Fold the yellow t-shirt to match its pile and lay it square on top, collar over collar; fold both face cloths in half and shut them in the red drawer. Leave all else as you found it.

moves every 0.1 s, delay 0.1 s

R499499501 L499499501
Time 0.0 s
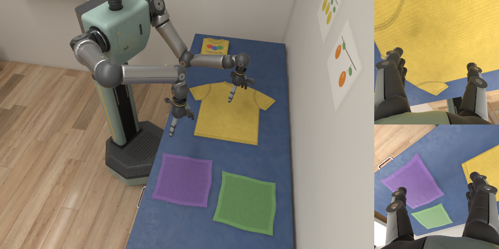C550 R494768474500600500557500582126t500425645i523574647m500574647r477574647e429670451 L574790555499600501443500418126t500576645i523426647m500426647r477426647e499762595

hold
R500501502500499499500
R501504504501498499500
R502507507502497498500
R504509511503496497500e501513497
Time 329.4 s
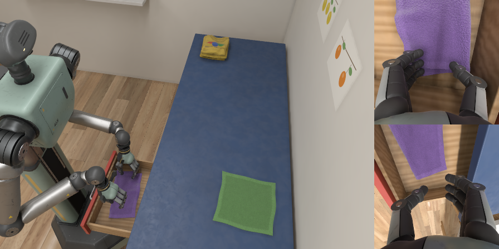C550 R422814393521598497596479484035t500473645i523526647m500526647r477526647e335768347 L419849450502594465402508516053t500536645i523465647m500466647r477466646e340772493

L502500499t500509500i500496500m500496500r500490500
L501501499500500500500t500506500i500499500m500498500r500495500
L501501499t500509500i500496500m500495500
L501500499500500501500t500507500m500497500r500501500
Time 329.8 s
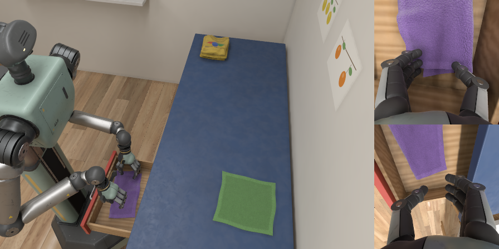C550 R422814393521598497596479484035t500473645i523526647m500526647r477526647e335768347 L421849450502594465401507516061t500542645i523463647m500463647r477458647e341772493

L500500499t500509500i500495500m500495500r500499500
L501501499t500506500i500497500m500497500
L501501499t500507500i500496500m500496500r500497500
L501500499
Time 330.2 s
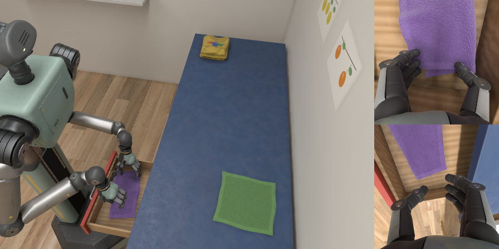C550 R422814393521598497596479484035t500473645i523526647m500526647r477526647e335768347 L421850450501594465401506516072t500548645i523458647m500458647r477458647e342773491

L501500499t500507500i500496500m500496500r500495500
L501501499t500505500
L501501499t500506500i500496500m500496500r500495500
L501500499500500500500r500495500
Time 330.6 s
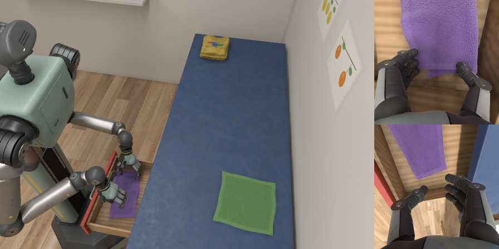C550 R422814393521598497596479484035t500473645i523526647m500526647r477526647e335768347 L422850449500594466401506516079t500551645i523455647m500454647r477455647e343773491

Lt500504500
L500501500t500502500r500498500
Lt500501500r500500499
Lt500500499r500501500
Lt500499500
Lt500498500
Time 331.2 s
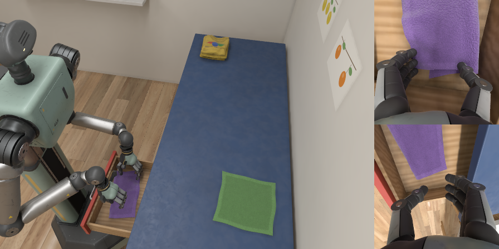C550 R422814393521598497596479484035t500473645i523526647m500526647r477526647e335768347 L422850449500594466401505515084t500554644i523452647m500452647r477452647e344773490

L500499500500500500500t500497501
hold
L499498500499500499500t500497501m500501500r500501500
L499496500t500496500i500501500
L500495500t500492500i500503500m500503500r500503500
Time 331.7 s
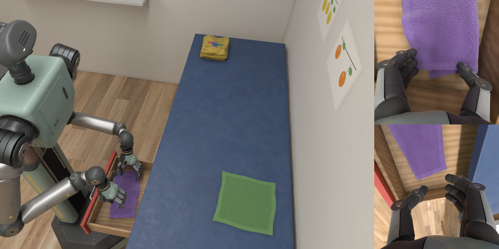C550 R422814393521598497596479484035t500473645i523526647m500526647r477526647e335768347 L422849449500594466401505515082t500552645i523452647m500452647r477452647e344773489

L501494500t500488500i500505500m500505500r500505500
L501494500t500486500i500507500m500507500r500507500
L502494500503500500500t500488499i500507500m500507500r500507500
L502495499504500500500t500505500i500501500m500501500r500501500
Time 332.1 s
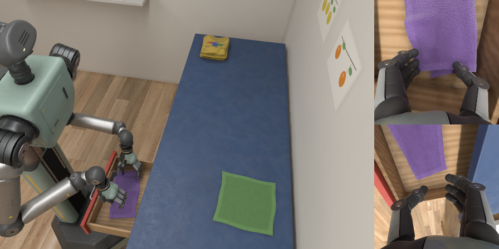C550 R422814393521598497596479484035t500473645i523526647m500526647r477526647e335768347 L423847449500594465401506515067t500542645i523457647m500457647r477457647e344773487

L501497500503500500500t500499500i500501500m500501500r500501500
Lt500506500i500499500m500498500r500499500
Lt500504500i500498500m500498500r500498500
hold
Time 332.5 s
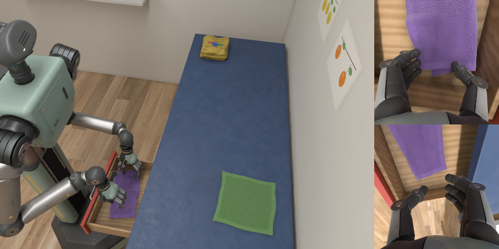C550 R422814393521598497596479484035t500473645i523526647m500526647r477526647e335768347 L424846449500595469401505516063t500540645i523459647m500459647r477459647e344773489

L500499500501500500500t500499500i500501500m500501500r500501500
L501499500502500500500t500494500i500503500m500503500r500503500
L502498500503500500500t500499500i500501500m500501500r500501500
L504497500504500500500t500497500i500504500m500504500r500504500
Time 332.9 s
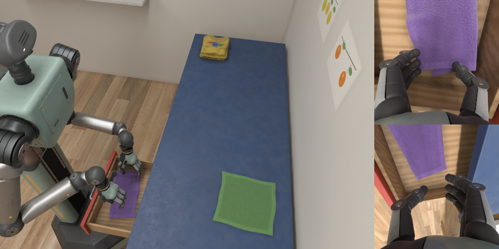C550 R422814393521598497596479484035t500473645i523526647m500526647r477526647e335768347 L424846449500596471401505516065t500542645i523459647m500459647r477459647e345773490

L505497499506500500500t500495500i500505500m500505500r500505500
L505498499507500500500m500505500r500505500
L504499499507500500500t500495500i500505500m500505500r500505500
L504499499506500500500t500495500i500505500m500505500r500505500
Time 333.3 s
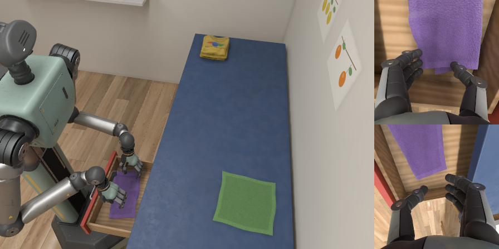C550 R422814393521598497596479484035t500473645i523526647m500526647r477526647e335768347 L426845449499598479401503516056t500537645i523464647m500464647r477463647e349775494

L503499499506500500500t500495500i500505500m500505500r500505500
L503500500506500499500t500495500i500506500m500505500r500505500
L502501500506500499500t500495500i500506500m500505500r500505500
L502502500506500500500t500495500i500506500m500505500r500505500
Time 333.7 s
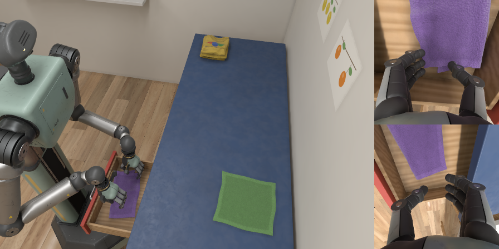C550 R422814393521598497596479484035t500473645i523526647m500526647r477526647e335768347 L428845449499599489401501516046t500532645i523469647m500469647r477469647e355776499

L502503499505500500500t500494500i500506500m500506500r500505500
L502503499504500499500t500497500i500501500m500502500r500502500
L501503500504500499500t500495499i500503499m500503499r500503499
L500502501503500500500t500498500i500502500m500502500r500502500
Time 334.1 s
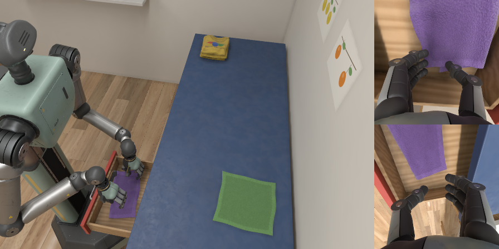C550 R422814393521598497596479484035t500473645i523526647m500526647r477526647e335768347 L429846448500600497401500516034t500527645i523475647m500475647r477474647e361777503

L500501500501500500500i500501500m500501500r500501500
Lt500494498i500503499m500503499r500503499
Lt500499500i500501500m500501500r500501500
L499500501t500498500i500501500
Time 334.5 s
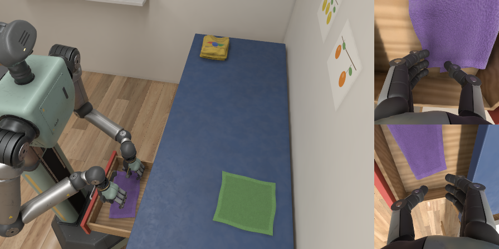C550 R422814393521598497596479484035t500473645i523526647m500526647r477526647e335768347 L430847449500600500401500516030t500524645i523477647m500477646r477476646e363777504

Lt500496499i500503500m500502500r500502500
Lt500501500i500499500m500499500r500499500
Li500499500m500501500r500501500
L500501500i500499500
L501502500501500500500
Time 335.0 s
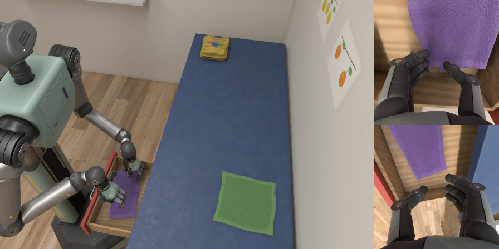C550 R422814393521598497596479484035t500473645i523526647m500526647r477526647e335768347 L429847449500600500401500516027t500523644i523478646m500478646r477477646e363777504

L501503500
L500503500
L500503500
L500503500
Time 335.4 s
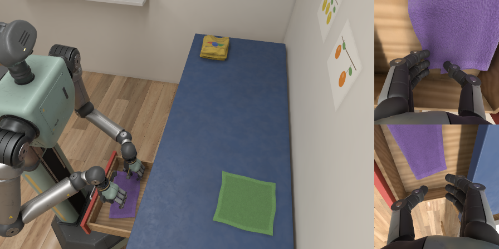C550 R422814393521598497596479484035t500473645i523526647m500526647r477526647e335768347 L430849449500600501401500516027t500523644i523478646m500478646r477478646e365777505

L499504501
L499504501
L500504500t500500501
L499499500
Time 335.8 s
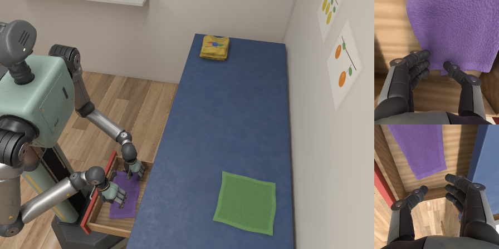C550 R422814393521598497596479484035t500473645i523526647m500526647r477526647e335768347 L430850449500600501401500516027t500523644i523478646m500478646r477478646e366777505

hold
hold
L500500501t500501501
hold
hold
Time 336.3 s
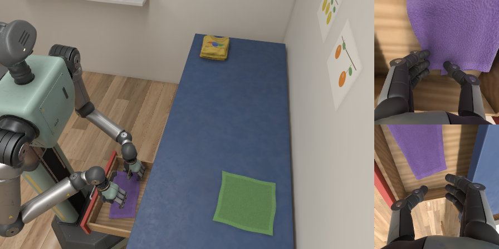C550 R422814393521598497596479484035t500473645i523526647m500526647r477526647e335768347 L430850448500600501401500516027t500523645i523478646m500478646r477478646e365777505

hold
hold
L499501501t500501500
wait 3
L499502501t500499500
L498502501t500496499i500501500m500501500r500501500
L498501501t500493498i500503499m500503499r500503499
L497501501
hold
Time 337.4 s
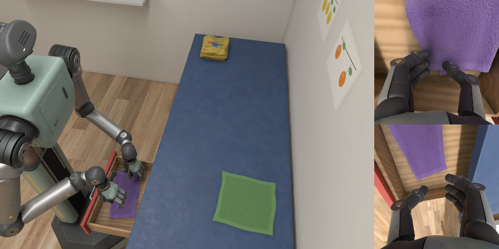C550 R422814393521598497596479484035t500473645i523526647m500526647r477526647e335768347 L429850449499600501401499516022t500520644i523480646m500480646r477479646e365777505

L498500501i500502500m500502500r500502500
L498501501t500498500
L497501501t500498500
L497501501t500498500i500502500m500501500r500501500
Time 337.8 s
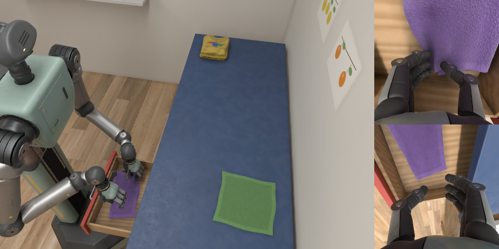C550 R422814393521598497596479484035t500473645i523526647m500526647r477526647e335768347 L429851449500600501401500517017t500516643i523481646m500482646r477481646e365777506

L497501501m500502500r500501500
L497501501t500499500i500502500r500502500
L497502501t500499500
L497502501m500501500
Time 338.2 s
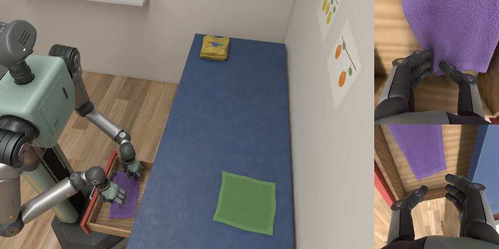C550 R422814393521598497596479484035t500473645i523526647m500526647r477526647e335768347 L428851449500600501401500516013t500514642i523483646m500483646r477483646e364777506

L496501501t500499501i500502500m500501500r500501500
L496501501
L496502501t500500501m500502500r500501500
L496502501t500500501i500502500r500502500
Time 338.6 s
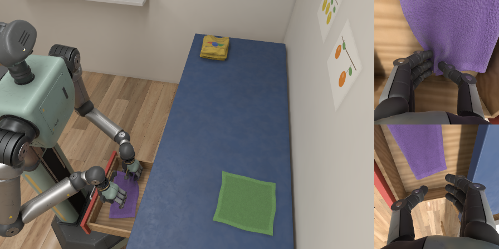C550 R422814393521598497596479484035t500473645i523526647m500526647r477526647e335768347 L427851449500600500401500516009t500511642i523484646m500484646r477484646e364777507

Lm500502500
Lt500500501i500502500m500502500r500502500
Li500502500
Li500502500m500502500r500502500
Lt500500501i500502500
hold
Li500502500m500502500
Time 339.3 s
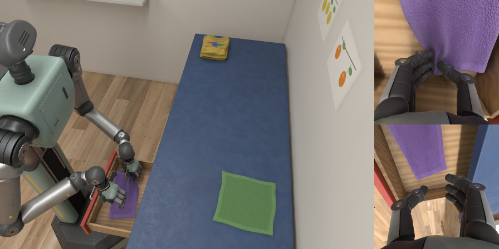C550 R422814393521598497596479484035t500473645i523526647m500526647r477526647e335768347 L427851449500600500401500516004t500509642i523487646m500487646r477487646e364776507

Lt500499500r500502500
hold
Li500502500m500502500
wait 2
L499500500t500497499m500503499r500502499
L499501501t500495498i500503499m500504498r500503499
L498501501r500503499
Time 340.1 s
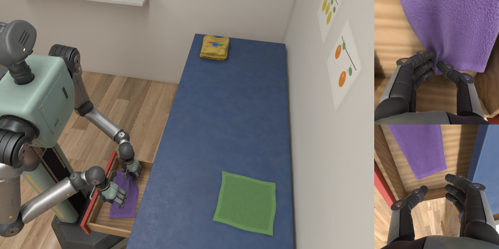C550 R422814393521598497596479484035t500473645i523526647m500526647r477526647e335768347 L427850449500600500401500516003t500509642i523489646m500488646r477489645e364777507

Lt500495498m500504499
L499500501
L499499500m500505499
L499498500
L499497501i500502500r500502500
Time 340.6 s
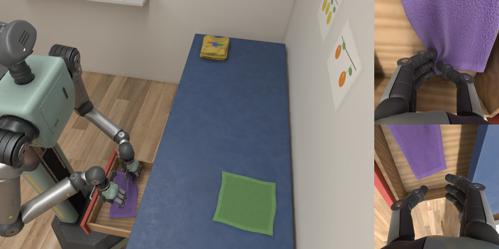C550 R422814393521598497596479484035t500473645i523526647m500526647r477526647e335768347 L427850449500600501401500516002t500508642i523491645m500488646r477491645e363776507

L499496501
L499496500t500495499
L501496500
L503496500i500501499m500506498
